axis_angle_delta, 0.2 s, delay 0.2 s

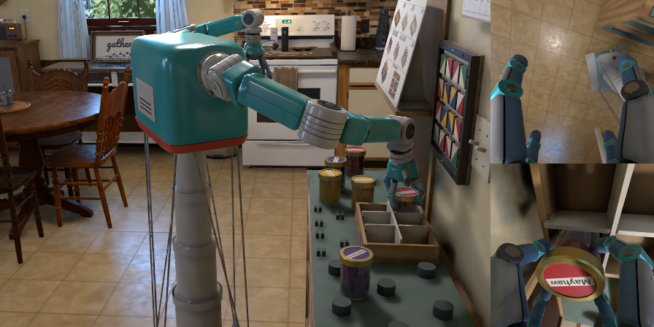R 453 -486 99, 27 8 -96, -26 97 1, 69, tips 0 -42 123, 43 0 123, 0 40 123, -44 0 123. L 390 341 319, 0 0 -100, 53 -85 0, 126, tips 0 73 123, 73 0 123, 0 -73 123, -73 0 123. Base. Camera -526 -1585 687, 39 86 -32, 91 -42 -2

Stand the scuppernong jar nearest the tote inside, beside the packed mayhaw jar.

right position: 0.0 0.0 0.1; gripper: 8.5; thumb: 0.0 -0.7 0.0; index: 0.7 0.0 0.0; middle: 0.0 1.0 0.0; ring: -0.5 0.0 0.0
left position: 0.0 0.0 0.0
base: 0.0 0.0 0.0
